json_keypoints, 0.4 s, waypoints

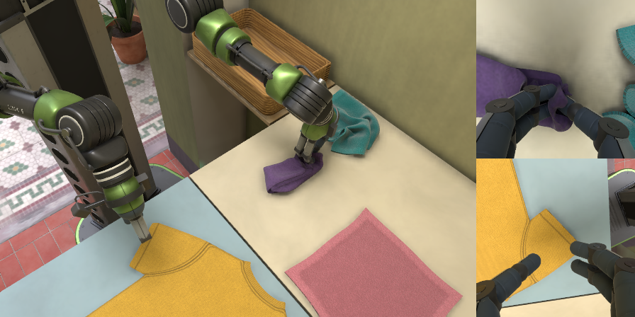R 332 -228 112, 0 -1 -100, -91 42 -1, 33, tips 0 -26 146, 12 24 146, -12 24 147. L 512 178 23, -2 -4 -100, 26 97 -4, 0, tips 0 8 145, 12 -7 146, -12 -7 146. Base. Camera 683 -412 776, -33 51 -79, 84 54 0
{"right": {"points": [331.3, -227.0, 231.8, 355.8, -238.8, 112.0, 307.9, -216.7, 111.6], "thumb": [0.0, -25.5, 145.6], "index": [11.5, 24.3, 146.4], "middle": [-11.5, 24.3, 146.6]}, "left": {"points": [514.4, 182.7, 142.9, 515.0, 187.7, 22.6, 509.9, 168.4, 23.4], "thumb": [0.0, 7.6, 145.1], "index": [11.5, -6.9, 146.2], "middle": [-11.5, -6.8, 146.2]}, "base": [0.0, 0.0, 0.000]}

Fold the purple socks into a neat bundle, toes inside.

{"right": {"points": [331.1, -227.1, 231.9, 355.6, -238.9, 112.1, 307.6, -216.9, 111.8], "thumb": [0.0, -25.1, 145.5], "index": [11.5, 24.2, 146.3], "middle": [-11.5, 24.5, 146.5]}, "left": {"points": [495.2, 113.0, 193.7, 503.4, 144.8, 77.9, 498.3, 125.9, 74.0], "thumb": [0.0, -5.8, 139.1], "index": [11.5, 3.6, 141.7], "middle": [-11.5, 3.3, 141.9]}, "base": [0.1, -0.2, 0.000]}
